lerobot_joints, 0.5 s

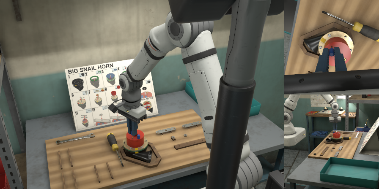R joints -18 24 117 1 40 80, 496 141 1001, -1 0 -100, 89 46 -1, 11. Torso joints 565. Base. Camera -400 420 1704, 82 -29 -50, -34 -94 -1
{"j1.pos": -17.8, "j2.pos": 23.8, "j3.pos": 116.7, "j4.pos": 0.6, "j5.pos": 40.0, "j6.pos": 80.1, "grip.pos": 10, "t1.pos": 565.4, "forward.pos": 0.0, "left.pos": 0.0, "turn_left.pos": 0.0}

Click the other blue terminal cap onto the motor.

{"j1.pos": -17.7, "j2.pos": 24.3, "j3.pos": 116.9, "j4.pos": 0.7, "j5.pos": 39.2, "j6.pos": 79.7, "grip.pos": 0, "t1.pos": 565.4, "forward.pos": 0.0, "left.pos": 0.0, "turn_left.pos": 0.0}
